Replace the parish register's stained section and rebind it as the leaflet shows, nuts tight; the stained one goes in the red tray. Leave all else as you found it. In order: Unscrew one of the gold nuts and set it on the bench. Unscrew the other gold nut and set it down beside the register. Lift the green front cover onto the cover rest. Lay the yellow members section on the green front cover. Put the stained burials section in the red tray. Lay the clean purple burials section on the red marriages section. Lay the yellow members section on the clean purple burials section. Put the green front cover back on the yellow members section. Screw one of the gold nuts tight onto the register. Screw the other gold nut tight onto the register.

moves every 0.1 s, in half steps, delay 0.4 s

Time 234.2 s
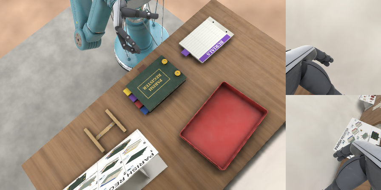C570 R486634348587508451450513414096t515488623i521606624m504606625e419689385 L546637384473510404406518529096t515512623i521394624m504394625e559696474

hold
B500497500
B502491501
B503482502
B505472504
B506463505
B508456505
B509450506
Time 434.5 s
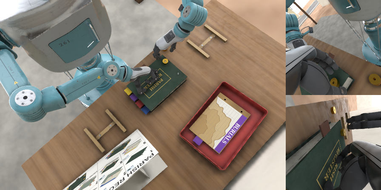C570 R485713335538582457575500566030t514516607i516578607m506544574e393651300 L502703373500600500590500543042t515482624i524425625m506425625e519654447

L503544518500490500500
Rt501499501 L500532504
Rt502499501 L500516500
hold
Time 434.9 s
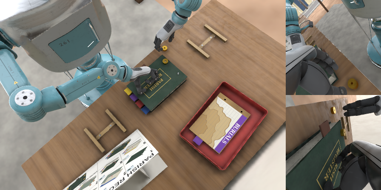C570 R485713335538582457575500566030t514516607i516578607m506544574e393651300 L502708385500600500579500561042t515482624i524425625m506425625e513652465

hold
hold
L501514497t500495500i500506500m500505500
L499526498t500490500i500511500m500510500
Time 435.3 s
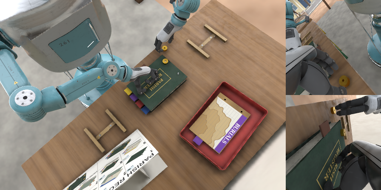C570 R485713335538582457575500566030t514516607i516578607m506544574e393651300 L502713387500600500577500563042t515482624i524425625m506425625e512653468

L499530498t500489500i500512500m500511500
L500524500t500490500i500513500m500511500
L500514500t500490500i500506500
Lt500503500i500501499
Rt502500501 L502504499t500498499i499505499m500501500
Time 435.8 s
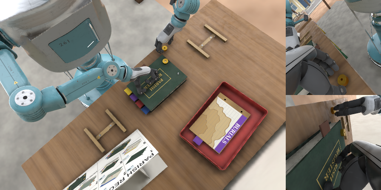C570 R485713335538582457575500566030t514516607i516578607m506544574e393651300 L502716387500600500578500563033t516478624i524430626m506429625e512653467

Lt501490497i498509498m500503499
Ri500500502 Lt501484496i498510498m500505498
Lt501483495i498510497m500505497
Lt502482494i498510496m500506497
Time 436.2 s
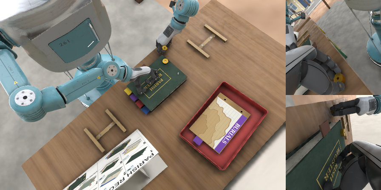C570 R485713335538582457575500566030t514516607i516578607m506544574e393651300 L502719387501600500578500563018t515471625i525437626m506439625e512654467

hold
Lt502487496i498509497m500504498
Rt502499500
hold
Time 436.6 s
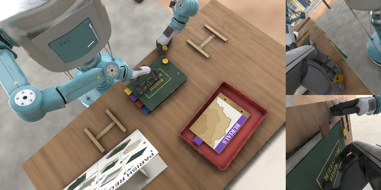C570 R485713335538582457575500566030t514516607i516578608m506544574e393651300 L502719387500600500578500563016t515471624i524439626m506440625e512654467

Ri500501501
hold
hold
L501488497501494502500
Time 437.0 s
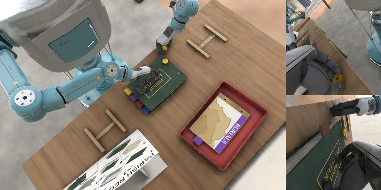C570 R485713335539582457575499566030t514516607i516578608m506544574e393651300 L502719387500600500578500563016t515470624i524439626m506440625e512654467

L501474497501486502500
L502458499498478501500
L502450499498472501500
L501448497500470500500
L504454490500468500500t503486496m500505498
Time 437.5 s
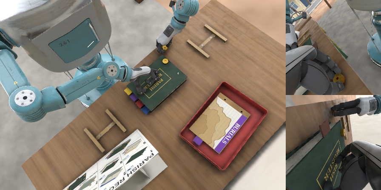C570 R485713335538582457575499566030t514516607i516578607m506544574e393651300 L502717387500600500576500565016t515470624i524439626m506439624e512654467

L514466470500466500500t503487497
L521482452500466500500
Rt502500500 L526494439500466500500
Rt503500500 L528498432500464500500
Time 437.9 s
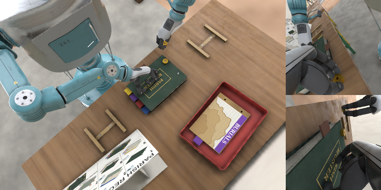C570 R485713335538582457575499566030t514516607i516578607m506544574e393651300 L502707386500600500561500579016t515470624i524439626m506439624e509651472

L529500429500464500500t502485496i498510497m500505498
L531500429500464500500t502483495i498511497m500506498
L531500429500464500500t502481494i498512496m499507497e522504445
L530500431500464500500
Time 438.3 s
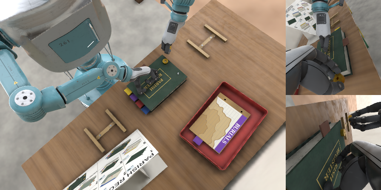C570 R485713335538582457575500566030t514516607i516578607m506544574e393651300 L507703376500600500539500592016t515470624i524439626m506440624e511651469

L530502433499464498500t503482494
L528502438499468498500m500507497
L520502450497474499500
L514502466498482501500
